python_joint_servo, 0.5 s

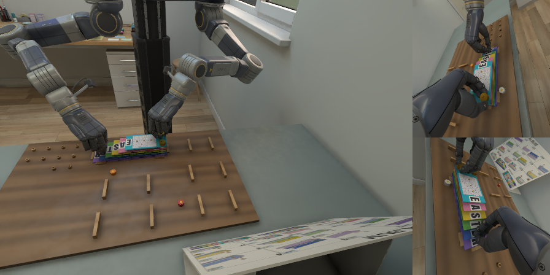R joints 95 75 -101 106 89 -49 -29, 407 -335 837, 1 0 -100, 82 57 1, 0, tips 14 39 124, 23 46 124, 6 49 125, -10 41 60, -21 40 55. L joints 6 65 -75 84 66 -63 -5, 436 -140 870, 0 0 -100, -24 97 0, 12, tips 14 -33 124, 24 -60 126, 6 -59 125, -10 -40 63, -21 -39 57. Torso joints 527. Base. Camera 1000 -305 1311, -67 41 -62, 47 88 8
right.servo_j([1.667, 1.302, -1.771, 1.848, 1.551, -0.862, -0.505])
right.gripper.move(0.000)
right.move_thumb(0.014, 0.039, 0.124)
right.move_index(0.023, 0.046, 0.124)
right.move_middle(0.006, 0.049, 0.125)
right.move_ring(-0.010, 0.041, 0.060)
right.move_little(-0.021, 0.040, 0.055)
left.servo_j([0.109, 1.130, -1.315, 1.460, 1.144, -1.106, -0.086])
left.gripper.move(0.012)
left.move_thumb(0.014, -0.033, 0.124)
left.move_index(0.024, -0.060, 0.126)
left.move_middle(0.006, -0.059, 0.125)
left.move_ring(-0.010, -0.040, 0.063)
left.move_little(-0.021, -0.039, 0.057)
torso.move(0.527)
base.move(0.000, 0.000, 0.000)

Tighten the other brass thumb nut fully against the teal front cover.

right.servo_j([1.668, 1.298, -1.780, 1.845, 1.544, -0.860, -0.507])
right.move_thumb(0.015, 0.043, 0.123)
right.move_index(0.024, 0.050, 0.125)
right.move_middle(0.006, 0.048, 0.124)
left.servo_j([0.055, 1.154, -1.253, 1.288, 1.428, -1.186, -0.609])
left.gripper.move(0.000)
left.move_thumb(0.019, -0.060, 0.113)
left.move_index(0.021, -0.043, 0.119)
left.move_middle(0.005, -0.049, 0.120)
left.move_ring(-0.010, -0.041, 0.058)
left.move_little(-0.021, -0.040, 0.053)
